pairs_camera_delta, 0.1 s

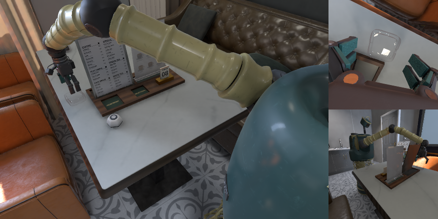R -468 -115 1090, 3 74 67, -65 -49 58, 112. Base. Camera 718, -2 -74 -67

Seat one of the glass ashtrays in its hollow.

position x=+0 y=+9 z=+9 rotation rx=+0.0 ry=-0.1 rz=+0.0 | base forward=+0 left=+0 turn_left=+0.0
